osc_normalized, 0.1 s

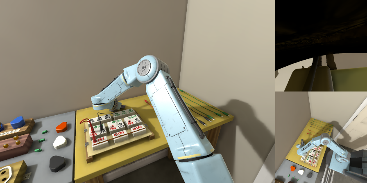R 681 25 14, 45 -69 -57, 84 55 0, 10. Camera 0 198 426, 84 -35 -41, -39 -92 -4

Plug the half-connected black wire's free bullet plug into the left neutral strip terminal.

[-0.008, 0.012, 0.078, 0.068, 0.041, -0.004, 1.00]
